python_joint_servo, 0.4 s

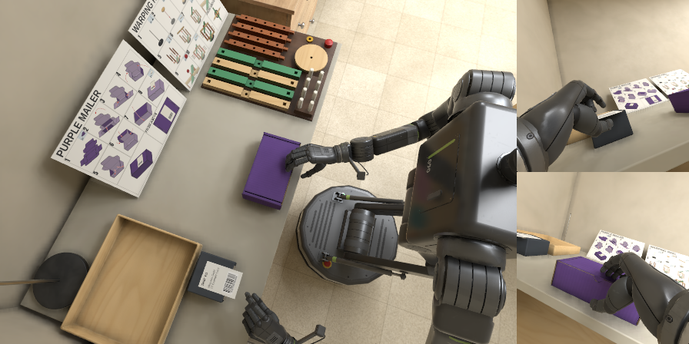R joints -13 19 -33 122 -27 -22 55, 372 -20 67, 55 49 -68, 76 7 65, 60, tips 15 9 124, 21 84 125, 4 84 126, -12 85 121, -28 87 109. L joints -23 50 2 86 9 50 55, 397 395 89, 74 -56 -38, -45 1 -89, 15, tips 15 -25 125, 15 -68 126, 6 -44 75, -10 -40 66, -22 -39 59. Torso joints 323. Base. Camera 403 314 999, 9 -30 -95, -95 -30 0
right.servo_j([-0.226, 0.338, -0.578, 2.132, -0.472, -0.388, 0.955])
right.gripper.move(0.060)
right.move_thumb(0.015, 0.009, 0.124)
right.move_index(0.021, 0.084, 0.125)
right.move_middle(0.004, 0.084, 0.126)
right.move_ring(-0.012, 0.085, 0.121)
right.move_little(-0.028, 0.087, 0.109)
left.servo_j([-0.399, 0.880, 0.039, 1.496, 0.156, 0.876, 0.958])
left.gripper.move(0.015)
left.move_thumb(0.015, -0.025, 0.125)
left.move_index(0.015, -0.068, 0.126)
left.move_middle(0.006, -0.044, 0.075)
left.move_ring(-0.010, -0.040, 0.066)
left.move_little(-0.022, -0.039, 0.059)
torso.move(0.323)
base.move(0.000, 0.000, 0.000)

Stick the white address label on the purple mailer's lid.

right.servo_j([-0.175, 0.379, -0.615, 2.271, -0.395, -0.553, 0.914])
right.move_thumb(0.015, 0.010, 0.124)
right.move_ring(-0.013, 0.084, 0.121)
right.move_little(-0.028, 0.086, 0.109)
left.servo_j([-0.173, 0.842, -0.107, 1.379, 0.107, 0.843, 0.979])
left.gripper.move(0.013)
left.move_thumb(0.015, -0.027, 0.125)
left.move_index(0.015, -0.067, 0.126)
left.move_middle(0.006, -0.043, 0.075)
left.move_ring(-0.010, -0.040, 0.065)
left.move_little(-0.021, -0.039, 0.059)
base.move(0.000, 0.000, -0.001)
